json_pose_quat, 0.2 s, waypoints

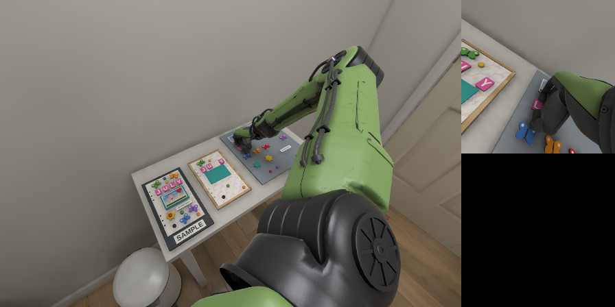R 424 -537 -3, 2 6 -100, 96 -30 0, 10, tips 18 29 106, 18 63 108, 6 44 71, -10 41 63. Base. Head -51 48. Camera 99 -61 611, 42 -52 -75, -78 -63 0
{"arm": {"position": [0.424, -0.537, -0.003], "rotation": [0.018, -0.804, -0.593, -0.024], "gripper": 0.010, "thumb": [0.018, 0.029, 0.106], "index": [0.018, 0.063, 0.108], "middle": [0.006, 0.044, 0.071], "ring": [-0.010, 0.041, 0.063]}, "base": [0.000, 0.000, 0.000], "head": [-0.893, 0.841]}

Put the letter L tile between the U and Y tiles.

{"arm": {"position": [0.425, -0.536, 0.005], "rotation": [0.048, -0.787, -0.611, -0.067], "gripper": 0.000, "thumb": [0.018, 0.035, 0.104], "index": [0.019, 0.055, 0.104], "middle": [0.006, 0.044, 0.067], "ring": [-0.010, 0.042, 0.060]}, "head": [-0.891, 0.841]}
